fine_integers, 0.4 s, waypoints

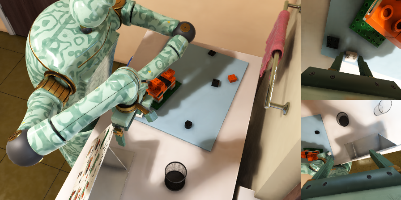R 442 -266 1052, 0 0 -100, 0 -100 0, 110. L 343 -11 711, -1 0 -100, 100 7 -1, 43. Base. Camera 701 -678 1868, -24 53 -82, 92 38 -2
44215,-26610,105153,31414,2,-21,11000,34335,-1131,71053,-21443,-22907,93,4350,0,0,0

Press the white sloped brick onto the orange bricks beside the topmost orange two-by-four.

44209,-26590,105147,31413,2,-22,11000,34346,-1127,71178,-21437,-22912,97,0,9,-2,0
